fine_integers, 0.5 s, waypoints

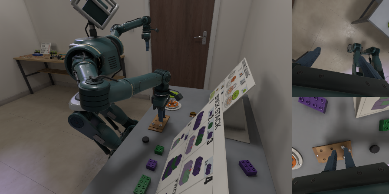R 396 -276 63, 0 0 -100, -32 -95 0, 21. L 299 424 275, 0 0 -100, 0 -100 0, 110. Base. Camera 384 -884 490, -9 89 -46, 100 7 -6
39610,-27574,6267,-30982,5125,63,2102,29926,42422,27464,31404,8,-7,11000,0,0,0

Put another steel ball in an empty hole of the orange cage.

39411,-28298,2494,-31073,4731,76,2102,29929,42425,27455,31412,5,-12,11000,-4,-23,-1
